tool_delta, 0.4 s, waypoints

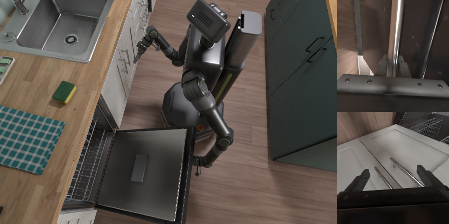R -156 1173 905, -50 75 -44, -13 -56 -81, 110. L 123 1411 262, -100 5 5, -5 -100 1, 22. Camera 1795, 5 92 40, 100 -5 0

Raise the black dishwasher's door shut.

R500499500500500500500 L494586550513488501478
